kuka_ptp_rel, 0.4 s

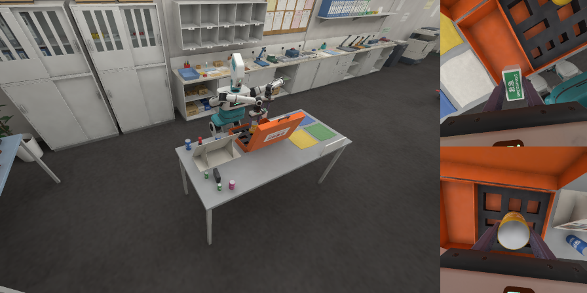R joints 127 9 -112 80 -51 84 -116, 453 -12 196, -1 0 -100, -3 -100 0, 73. L joints 140 58 -107 126 125 -96 45, 308 228 211, 0 0 -100, -36 -93 0, 43. Torso joints 229. Base. Camera 1536 -1000 1228, -64 37 -68, 47 88 3

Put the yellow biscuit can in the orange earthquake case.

R: PTP_REL {A1 -7.10, A2 -13.50, A3 0.67, A4 -18.69, A5 -1.64, A6 2.04, A7 -4.19}
R: GRIP(63.2)
L: PTP_REL {A1 -0.22, A2 4.14, A3 0.47, A4 0.97, A5 -1.05, A6 -2.74, A7 -5.84}
L: GRIP(33.5)
